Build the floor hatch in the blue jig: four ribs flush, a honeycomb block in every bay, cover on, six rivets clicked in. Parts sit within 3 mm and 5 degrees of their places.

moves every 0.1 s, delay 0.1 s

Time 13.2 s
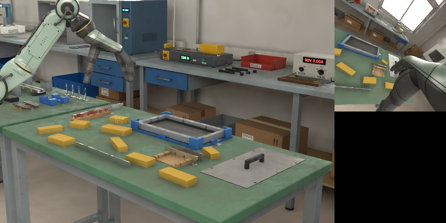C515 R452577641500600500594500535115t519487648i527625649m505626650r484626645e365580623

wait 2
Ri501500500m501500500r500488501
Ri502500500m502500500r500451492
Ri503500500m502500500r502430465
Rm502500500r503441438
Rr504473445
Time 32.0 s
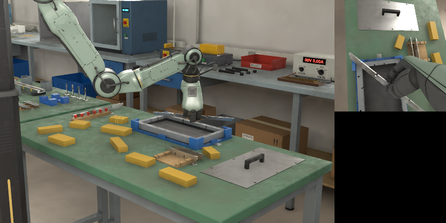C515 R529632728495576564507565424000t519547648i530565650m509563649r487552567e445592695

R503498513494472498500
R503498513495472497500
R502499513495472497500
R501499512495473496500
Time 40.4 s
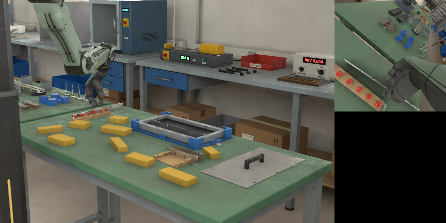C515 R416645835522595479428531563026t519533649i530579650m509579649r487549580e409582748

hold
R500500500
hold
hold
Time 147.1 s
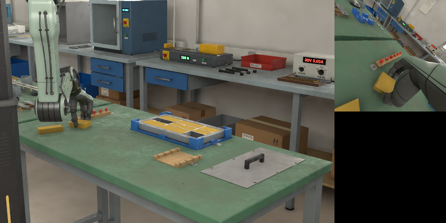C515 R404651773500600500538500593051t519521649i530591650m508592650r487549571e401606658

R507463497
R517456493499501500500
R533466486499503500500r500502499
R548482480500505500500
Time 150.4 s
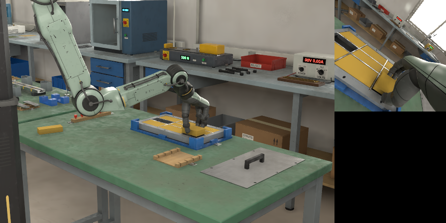C515 R529642718500600500570499571051t519521649i530591650m508592650r487552567e432601663

R500501500500501500500
R499502500
R499504500
R500505500
R500506500
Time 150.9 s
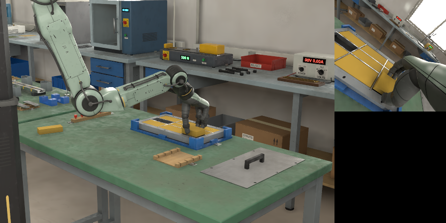C515 R528643718500600500571499570051t519521649i530591650m508592650r487552567e431601663

R500505500
R500504500
Rt500516497i500492499
R499502500
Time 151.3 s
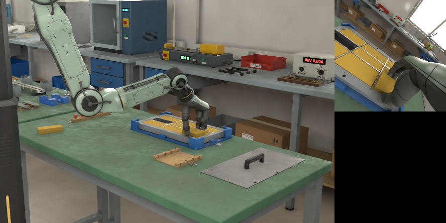C515 R529645718500600500571499570051t519521649i530591650m508592650r487552567e431601663

hold
hold
R500501500t500512499i500494500m499494499
Rt500504500i500498500m500498500
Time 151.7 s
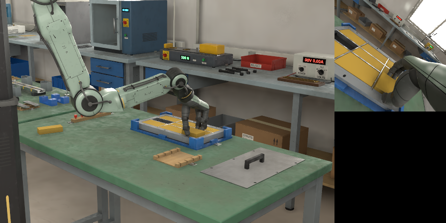C515 R528645718500600500571500570051t519521648i531591650m508592650r487552567e431601663

R500500500t500499500i500500499m500501500
Ri500501500
R500498500500500500500t500499500i500501500m500501500
R499494500i500501500m500501500
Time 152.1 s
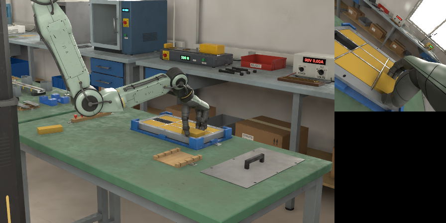C515 R528645718500600500571500570054t519520649i531593649m508593650r487552567e431601663

R496483501500499500500t500497500i500503500m500503500
R489474503499497501500t500496500m500503500
R469478508498493501500r500499502
R449487512498488502500r500498506
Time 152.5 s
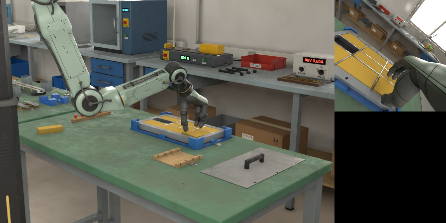C515 R526638718500600500570500572059t519517649i531595650m508596650r487552567e431601663

R438495514498486503500i499501500
R436498515497485503500t501500500r500499506
R435501515497485502500r500499506
R436501515498485502500r500499506
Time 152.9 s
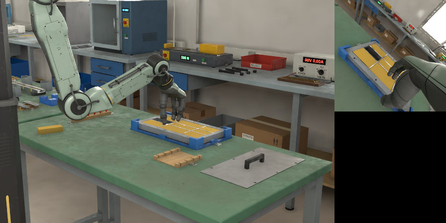C515 R501634724498600496554505584062t519515649i531596650m508597650r487550573e419605661

R435501515498485502500r500499504
R435501515498484502500
R435501515499484502500
R435500515499485502500
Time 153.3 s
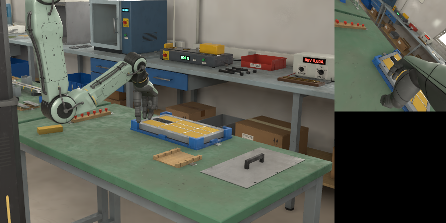C515 R473635731499600492534508594062t520515649i530597650m508597650r487549579e406606656

R435500515500485502500
R435500515500485502500
R435501514501485501500
R435501514502485501500
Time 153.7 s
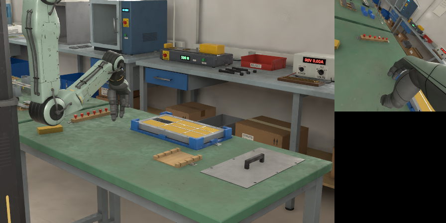C515 R445634737500599490512510599062t520515649i530597650m508597650r487549579e399606649

R435500514502485502500
R434500514502484502500
R435501515503485502500
R435501515503485502500
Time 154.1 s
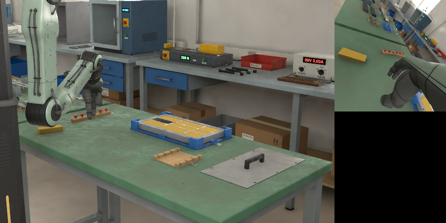C515 R417634744502600492489508599062t520515649i530597650m508597650r487549579e398606644

R435500514503485502500
R435501514504485502500
R440507513504486503500
R448514511503487503500
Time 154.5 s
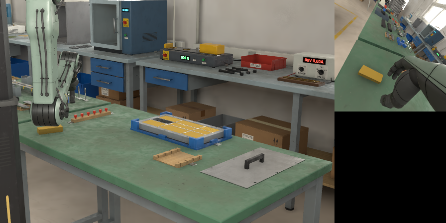C515 R389635750503600497467504594062t520515649i530597650m508597650r487549579e401606645

R467520507502492503500
R487521503501497502500
R497516500
R500509500
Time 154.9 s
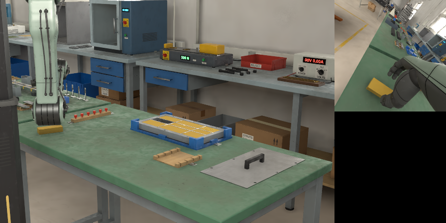C515 R374642754501600499456501590062t520515649i530597650m508597650r487549579e401606647

hold
R500501500
hold
hold
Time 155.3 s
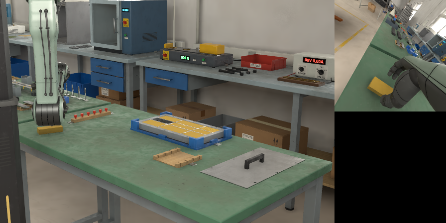C515 R374644754500600500456500590062t520515649i530597650m508597650r487549579e401606646

hold
R502506499500499500500t500504500i500497500m500496500
R503511498t500507500i500493500m500493500
R502514498t500510500i500490500m500490500
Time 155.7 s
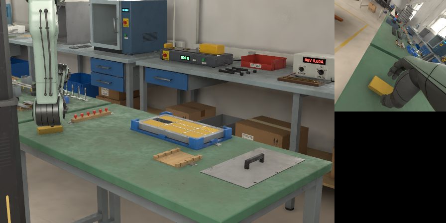C515 R375646754500600500455501589059t520517649i530595650m508595650r487549579e402606646

R501513499t500511500i500489500m500489500
R500511500t500510500i500490500m500495500
R500508500t500503500i500495500m500495500
Rt500499500i501500500m500499500
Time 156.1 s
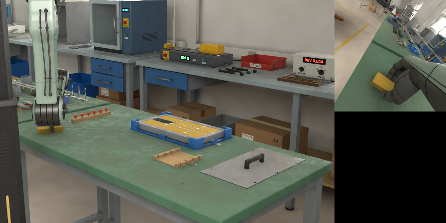C515 R375651753500600500455500589036t520528649i531583650m508584650r487549579e402606644

Rt500505499i500498499m500496499r500500499
Rt501512497i499495499m500495498r500500496
Rt501516496i499493498m500493497
Rr500500496
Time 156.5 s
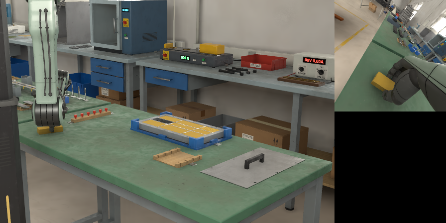C515 R375652753500600500455500589034t520529648i531582650m508583650r487549577e402606644

Rt501515497i499491499m499491498r500500497
Ri499491499r500500497
Rr500500497
R500498500i499492498r500501497
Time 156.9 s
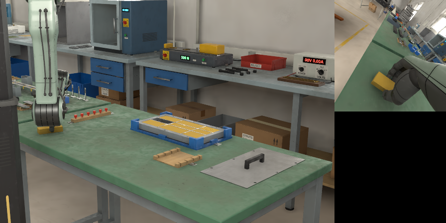C515 R375652753500600500455500589033t520529648i531581650m508582650r487549573e402606644

R500495500
R500486501t501516496m500493497r500501497
R501475501
R508462501500502500500
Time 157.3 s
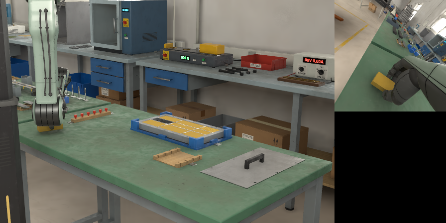C515 R375648753500600500455500589033t520529648i530581650m508581650r487550569e402606644

R517455502500505500500r499502499
R535467504500510500500
R552484507500515500500
R560495508499518500500
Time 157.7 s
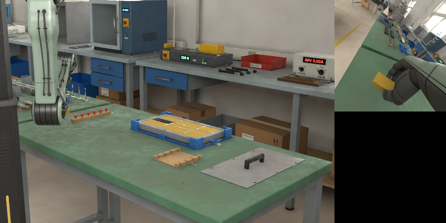C515 R386632755500600501465499594033t520529648i530581650m508582650r486552568e401606647

R562499508499518500500
R562500508500518499500
R563501508500519499500
R563501509500519499500
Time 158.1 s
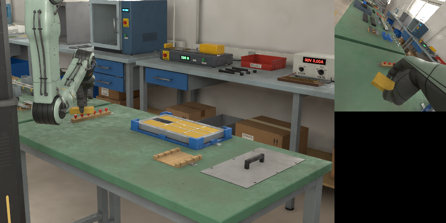C515 R413632758499600500492500600033t520529648i530581650m508582650r486552568e400607650

R562500509500519499500
R562500508500518498500
R563501508499518498500
R563500508500519499500
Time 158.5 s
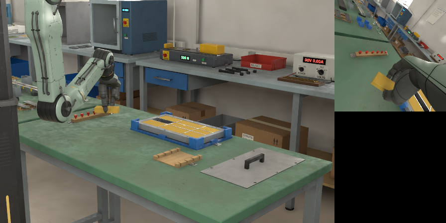C515 R440632761499600500519500598033t520529648i530581650m508582650r486552568e404606658

R562500508500519499500
R562501508500519499500
R562500509500519499500
R563500508500518499500
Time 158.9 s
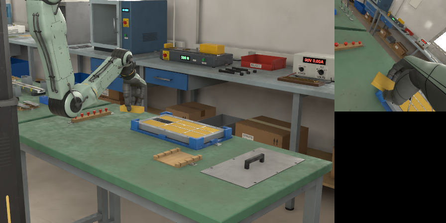C515 R467632765499600500546501589033t520529648i530581650m508582650r486552568e411605668

R562501508500518499500
R556508507500517498500
R547514506500514498500
R528518504500509499500
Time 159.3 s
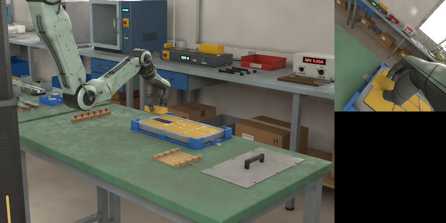C515 R492634768499600500567501575033t520529648i530581650m508582650r486552568e422601678

R511519501
R502516500
R499510499
R499505500
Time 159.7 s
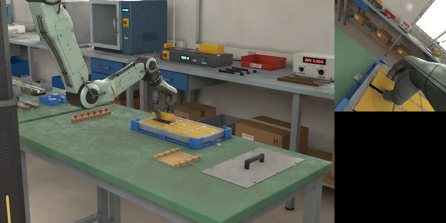C515 R497641768499600500570501571033t520529648i530581650m508582650r486552568e425600680

hold
R501501500
hold
R500500500
